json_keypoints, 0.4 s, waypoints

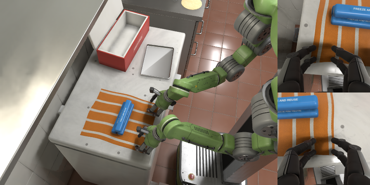R 443 -32 23, 44 -10 -89, -22 -98 0, 39, tips 18 -28 146, 18 28 146, -18 29 146, -18 -30 146. L 479 166 24, 46 -4 -89, -10 -100 0, 40, tips 18 28 147, 18 -28 147, -18 -28 147, -18 29 147. Base. Camera 434 590 1108, 7 -54 -84, -99 -12 -1
{"right": {"points": [390.3, -20.1, 130.3, 450.0, -3.3, 23.3, 436.8, -61.3, 23.4], "thumb": [18.4, -27.7, 146.4], "index": [18.4, 27.8, 146.5], "middle": [-18.4, 29.2, 146.2], "ring": [-18.4, -30.2, 146.2]}, "left": {"points": [424.5, 170.9, 130.5, 476.4, 136.0, 23.8, 482.1, 195.3, 23.8], "thumb": [18.4, 27.7, 146.8], "index": [18.4, -27.8, 146.6], "middle": [-18.4, -28.4, 146.6], "ring": [-18.4, 28.6, 146.6]}, "base": [0.0, 0.0, 0.000]}

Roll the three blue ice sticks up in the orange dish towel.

{"right": {"points": [391.0, -16.4, 129.8, 449.3, -6.1, 22.8, 438.9, -51.6, 23.0], "thumb": [18.4, -21.0, 146.4], "index": [18.4, 20.3, 146.4], "middle": [-18.4, 23.1, 146.2], "ring": [-18.4, -24.1, 146.1]}, "left": {"points": [424.0, 166.1, 129.8, 476.6, 138.2, 23.2, 480.9, 183.6, 23.2], "thumb": [18.4, 19.9, 146.8], "index": [18.4, -20.3, 146.6], "middle": [-18.4, -21.2, 146.6], "ring": [-18.4, 21.4, 146.6]}, "base": [0.5, 0.2, 0.000]}
